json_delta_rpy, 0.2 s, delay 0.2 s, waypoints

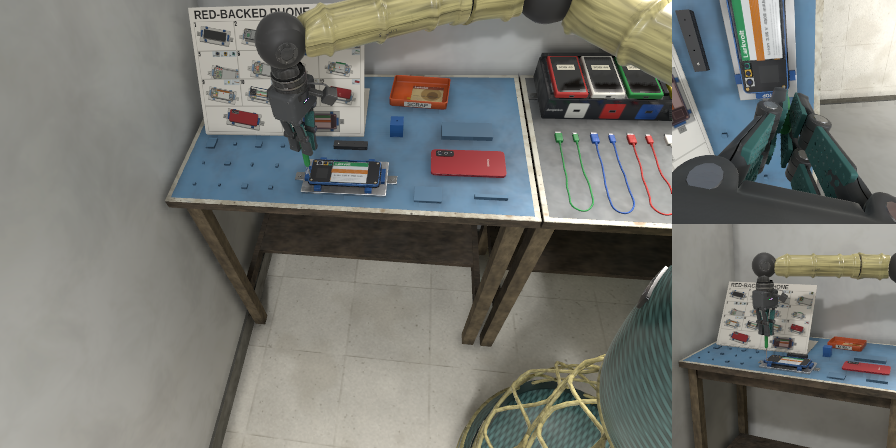R 829 32 960, 0 0 -100, -26 96 0, 6. Base. Camera 271 425 1585, 46 -37 -81, -72 -69 -9

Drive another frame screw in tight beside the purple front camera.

{"arm": {"position": {"x": 0.0, "y": -0.9, "z": -7.9}, "rotation": {"roll": -0.2, "pitch": 0.1, "yaw": -26.2}, "grip": 0.00}, "base": {"forward": 0.2, "left": 0.0, "turn_left": 0.0}}
